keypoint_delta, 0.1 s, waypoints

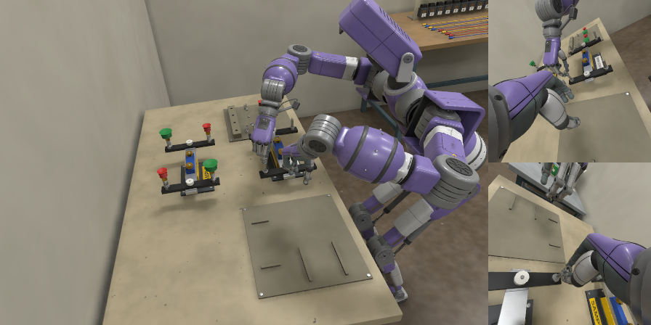R 5 686 928, -10 100 -1, -37 -5 -93, 5, tips 15 32 124, 16 59 126, 6 45 63, -10 43 56. L 99 629 755, 0 100 0, 50 0 -87, 42, tips 15 -18 124, 24 -75 126, 6 -75 125, -10 -40 66. Base. Camera 825, -6 60 80, 100 9 0

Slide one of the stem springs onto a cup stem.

R498502501502499494506500504t501510497i501492497m500500500r500500500 L499501500498500504503500496t500500500i500499500m500500500r500500500 B500500500
